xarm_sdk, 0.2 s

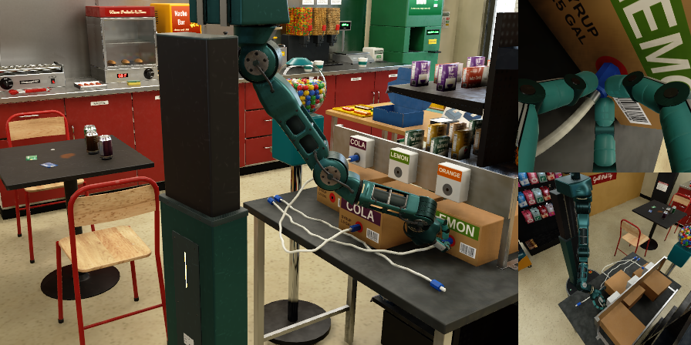R 538 -302 57, 84 -13 -52, 12 -90 42, 11, tips 0 -16 151, 8 5 150, -14 8 150. Base. Camera -854 -1046 739, 63 71 -31, 75 -66 0
arm.set_servo_cartesian([537.8, -302.1, 56.8, 141.2, -47.7, 38.4])
arm.set_gripper_position(64)
arm.move_thumb(0.0, -15.8, 151.4)
arm.move_index(8.1, 4.7, 149.6)
arm.move_middle(-14.3, 8.2, 150.5)
base.move(0.0, 0.0, 0.0)

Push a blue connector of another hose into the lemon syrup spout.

arm.set_servo_cartesian([540.7, -302.6, 57.4, 139.2, -48.2, 39.6])
arm.set_gripper_position(0)
arm.move_thumb(0.0, -9.7, 149.7)
arm.move_index(8.1, 4.8, 149.5)
arm.move_middle(-8.9, 4.9, 149.4)
base.move(0.2, 0.0, 0.0)
